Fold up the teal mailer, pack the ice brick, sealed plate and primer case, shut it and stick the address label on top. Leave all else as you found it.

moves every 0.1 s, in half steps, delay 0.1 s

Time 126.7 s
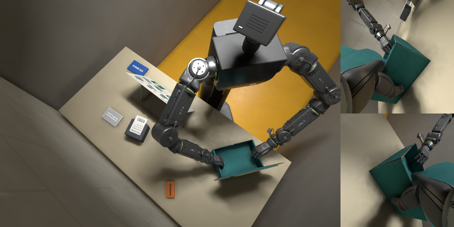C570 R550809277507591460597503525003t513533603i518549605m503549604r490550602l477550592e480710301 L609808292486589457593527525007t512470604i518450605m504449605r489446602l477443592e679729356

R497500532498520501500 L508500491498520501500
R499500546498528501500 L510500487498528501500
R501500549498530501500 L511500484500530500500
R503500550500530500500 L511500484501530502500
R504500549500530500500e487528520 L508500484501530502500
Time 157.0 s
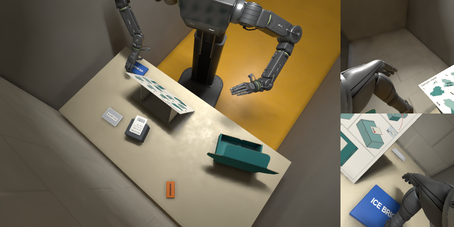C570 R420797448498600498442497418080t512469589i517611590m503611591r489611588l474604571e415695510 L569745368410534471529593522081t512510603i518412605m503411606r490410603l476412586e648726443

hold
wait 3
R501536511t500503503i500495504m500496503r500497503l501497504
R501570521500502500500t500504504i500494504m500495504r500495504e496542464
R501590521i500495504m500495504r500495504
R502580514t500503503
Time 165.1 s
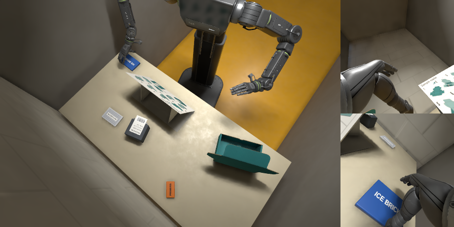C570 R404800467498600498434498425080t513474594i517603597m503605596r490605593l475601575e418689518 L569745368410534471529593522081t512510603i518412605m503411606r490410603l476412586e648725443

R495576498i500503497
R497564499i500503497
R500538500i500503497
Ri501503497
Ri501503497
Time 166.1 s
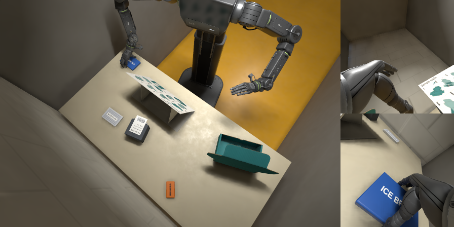C570 R403813467498600498435498424080t513478597i517587605m503599600r490599597l476596580e415699509 L569745368410534471529593522081t512510603i518412605m503411606r490410603l476412586e648725443

Rt500496496m500488502r500487502l500491505
Rt500503501i500497501m500501500r500494500l500497502
Rt500507502i500496501m500503499r500499500
Rt500509504i500496501m500504500r500501500l500501500
Rt500507503
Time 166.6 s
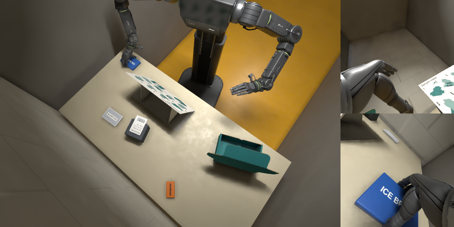C570 R403813467498600498435497424080t512479597i517585605m503588605r490583602l476584588e415699509 L569745368410534471529593522081t512510603i518412605m503411606r490410603l476412586e648725443

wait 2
Rt502504502
Rt500502502i500499501
Rt499500500i500501500
Rt500499499m500501499r500501500l500501499
Rt499499498i500502499m500503499r500502500l500502499
Rt500498498i500503499m500504499r500503500l500503499
Rt500497497i500504498m500505498r500505500l499504498
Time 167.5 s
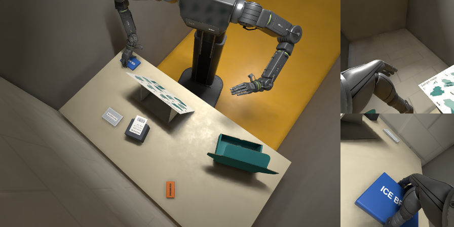C570 R403813467499600498435498424080t512477596i517587605m503591604r490585602l477584588e415699509 L569745368410534471529593522081t512510603i518412605m503411606r490410603l476412586e648725443

Rt501494495i500513493m500511493r500512496l500509494
Rt501494495i500512493m500511492r500516492l500513490
Ri500514491r500512493
Rt500498499i500509493m500504497r500508494
Rt500501501i500507494r500505497
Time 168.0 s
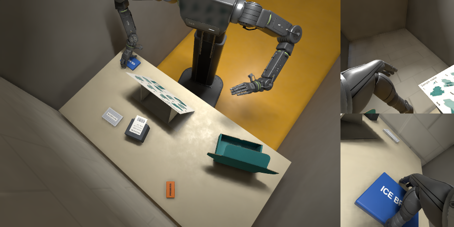C570 R403813467498600498435498424080t513470590i517599599m503604596r489601595l477595580e415699509 L569745368410534471529593522081t512510603i518412605m503411606r490410603l476412586e648725443

Rt500502502r500503498l499503497
R501478502t500503503i500502498l499503497
R501448502t500503503l499503497
R501422502l499503497
R502412499l499503497
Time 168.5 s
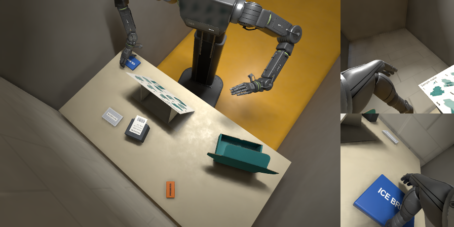C570 R403808467498600499435498424080t513474594i517605595m503604596r489605593l477597579e415697511 L569745368410534471529593522081t512510603i518412605m503411606r490410603l476412586e648725443

R503430501l499503497
R502458499l499503497
Rl499503497
Rl499503497
hold
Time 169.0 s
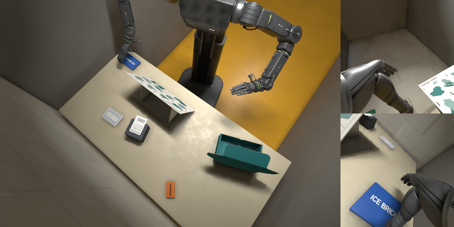C570 R403797467498600498435498424080t513474594i517605595m503604596r489605593l476599577e418688520 L569745368410534471529593522081t512510603i518412605m503411606r490410603l476412586e648725443

hold
hold
R504536505
R506572508
R506590508
R502578504
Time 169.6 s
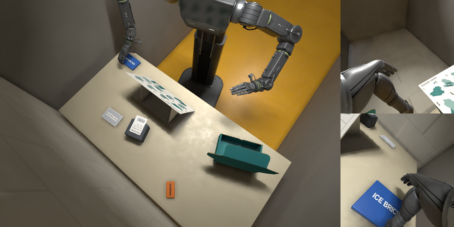C570 R404802467499600498435498424080t513474594i517605595m503604596r489605593l476600576e417691516 L569745368410534471529593522081t512510603i518412605m503411606r490410603l476412586e648725443

R503550501
R503524501
hold
Rt500503502i500496503m500497502r500497502l500497503
Rt500508505i500490507m500492506r500491506l501492507
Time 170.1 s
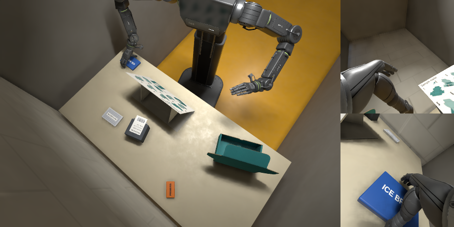C570 R404813468499600498435498424080t513474594i517605595m503604596r489605593l476600576e415699509 L569745368411534471529593522081t512510603i518412605m503411606r490410603l476412586e648725443

Rt500512507i500487509m500488508r500488508l501489509
Ri500486508m500488508r500488507l500489508
Rt500507504i500485505m500487504r500488504l500490506
Rt500497499i500488503m500487502r500487502l500495503
Rt500500499i500496502m500499500r500495501
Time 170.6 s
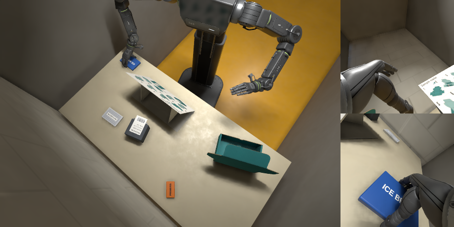C570 R404813468498600498435498424080t513484601i517591604m503591605r489590602l476587586e415699509 L569745368410534471529593522081t512510603i518412605m503411606r490410603l476412586e648725443

Rt500503500i501500500
Rt500505501i500502499
Rt500504501
Rt500508503i500497501m500495501r500496500l500497502
hold
